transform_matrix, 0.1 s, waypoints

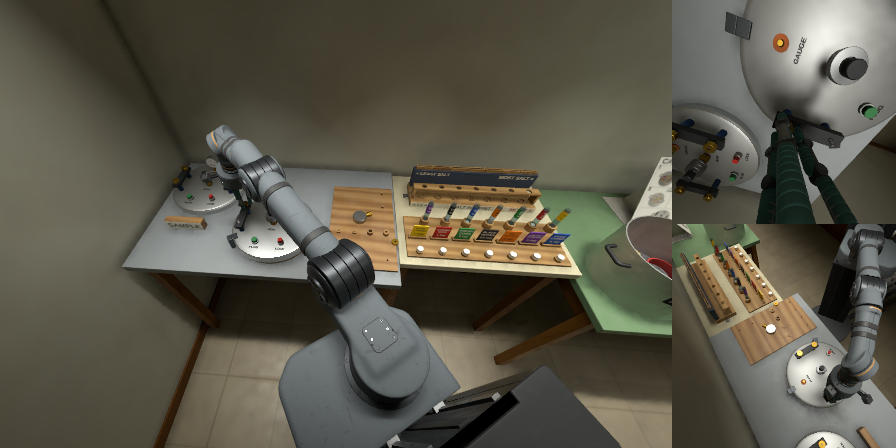R 779 118 110, 17 3 -99, -86 -49 -16, 25. Base. Head -28 51. Camera 7 134 835, 55 -30 -78, -47 -88 0
matrix: 0.483 -0.859 0.169 0.779 -0.874 -0.486 0.029 0.118 0.057 -0.161 -0.985 0.110; gripper: 0.025
base: 0.000 0.000 0.000
head: -0.489 0.893

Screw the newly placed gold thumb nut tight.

matrix: -0.091 -0.982 0.166 0.779 -0.995 0.098 0.031 0.118 -0.047 -0.162 -0.986 0.109; gripper: 0.015
head: -0.484 0.891
